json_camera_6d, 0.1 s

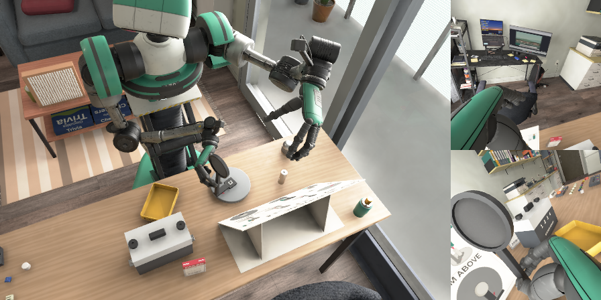R -33 115 1171, 50 86 -9, -80 41 -44, 7, tips 16 35 124, 23 56 127, 7 57 126, -10 43 56, -22 42 50. L 128 -34 779, -67 63 40, -39 -75 53, 96, tips 15 12 123, 21 -106 124, 4 -106 125, -13 -107 122, -28 -104 102. Base. Camera 1109, 4 -59 -80
{"right": {"position": [-0.033, 0.115, 1.171], "rotation": [0.339, -0.293, -0.894, -0.799, 0.412, -0.438], "gripper": 0.007, "thumb": [0.016, 0.035, 0.124], "index": [0.023, 0.056, 0.127], "middle": [0.007, 0.057, 0.126], "ring": [-0.010, 0.043, 0.056], "little": [-0.022, 0.042, 0.050]}, "left": {"position": [0.128, -0.034, 0.779], "rotation": [-0.634, -0.197, -0.748, -0.392, -0.752, 0.531], "gripper": 0.096, "thumb": [0.015, 0.012, 0.123], "index": [0.021, -0.106, 0.124], "middle": [0.004, -0.106, 0.125], "ring": [-0.013, -0.107, 0.122], "little": [-0.028, -0.104, 0.102]}, "base": [0.000, 0.000, 0.000]}

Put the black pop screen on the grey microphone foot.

{"right": {"position": [-0.032, 0.115, 1.172], "rotation": [0.340, -0.293, -0.894, -0.799, 0.411, -0.439], "gripper": 0.000, "thumb": [0.017, 0.051, 0.119], "index": [0.021, 0.044, 0.122], "middle": [0.006, 0.049, 0.122], "ring": [-0.010, 0.043, 0.055], "little": [-0.021, 0.041, 0.051]}, "left": {"position": [0.129, -0.034, 0.779], "rotation": [-0.634, -0.197, -0.748, -0.392, -0.751, 0.531], "gripper": 0.096, "thumb": [0.015, 0.012, 0.123], "index": [0.021, -0.106, 0.124], "middle": [0.004, -0.106, 0.125], "ring": [-0.013, -0.107, 0.122], "little": [-0.028, -0.104, 0.102]}, "base": [0.000, 0.000, 0.000]}
